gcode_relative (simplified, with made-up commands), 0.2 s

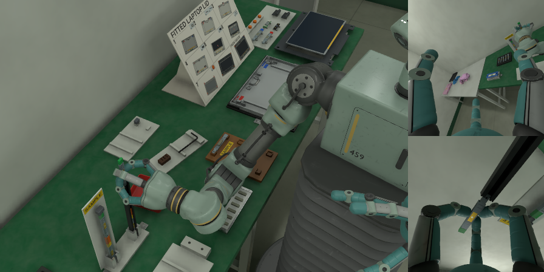R 479 -468 1034, 21 -98 3, 98 21 0, 13, tips 0 -18 131, 12 6 131, -9 6 132. L 430 55 1255, 61 -79 -11, -78 -56 -28, 142, tips 0 82 147, 71 -41 147, -71 -41 147. Base. Camera 894 127 1881, -54 -44 -72, -63 78 0

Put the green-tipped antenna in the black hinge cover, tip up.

T1 G91 G1 X-0.1 Y0.2 Z-3.7 A0.0 B0.0 C0.0 S0.3
